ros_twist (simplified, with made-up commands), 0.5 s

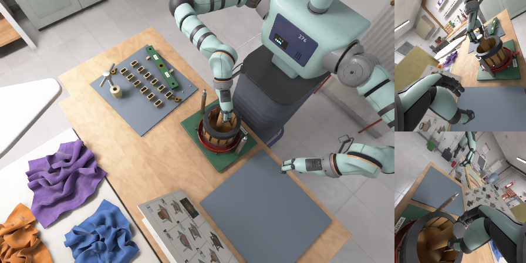R 449 40 195, 1 0 -100, 54 84 1, 26, tips 13 19 104, 20 58 106, 5 57 105. L 435 335 241, 1 -1 -100, -72 69 -1, 40, tips 13 -13 104, 20 -66 105, 5 -66 105. Base. Camera 800 266 952, -28 -28 -92, -77 64 4

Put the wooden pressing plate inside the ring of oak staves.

right_twist: {linear: {x: 0.000, y: 0.000, z: -0.071}, angular: {x: 0.00, y: 0.00, z: 0.00}}
right_gripper: {position: 0.011}
right_thumb: {thumb_x: 0.000, thumb_y: 0.000, thumb_z: 0.000}
right_index: {index_x: 0.000, index_y: 0.000, index_z: 0.000}
right_middle: {middle_x: 0.000, middle_y: 0.000, middle_z: 0.000}
left_twist: {linear: {x: 0.000, y: 0.000, z: 0.000}, angular: {x: 0.00, y: 0.00, z: 0.00}}
left_gripper: {position: 0.040}
left_thumb: {thumb_x: 0.000, thumb_y: 0.000, thumb_z: 0.000}
left_index: {index_x: 0.000, index_y: 0.000, index_z: 0.000}
left_middle: {middle_x: 0.000, middle_y: 0.000, middle_z: 0.000}
cmd_vel: {linear: {x: 0.000, y: 0.000}, angular: {z: 0.000}}
